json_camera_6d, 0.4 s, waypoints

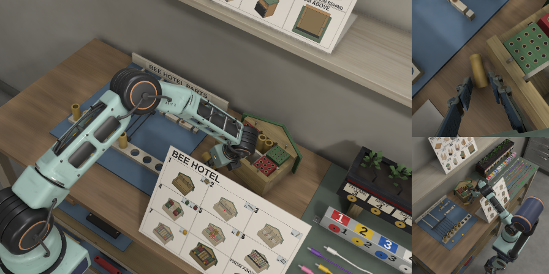R 29 87 1421, -27 28 92, 89 -29 34, 37. Base. Camera 1201, 9 -62 -78
{"arm": {"position": [0.029, 0.087, 1.421], "rotation": [-0.360, -0.917, 0.169, 0.894, -0.287, 0.344], "gripper": 0.037}, "base": [0.000, 0.000, 0.000]}

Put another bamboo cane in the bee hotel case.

{"arm": {"position": [0.028, 0.099, 1.436], "rotation": [-0.365, -0.916, 0.169, 0.893, -0.293, 0.342], "gripper": 0.037}, "base": [0.000, 0.000, 0.000]}
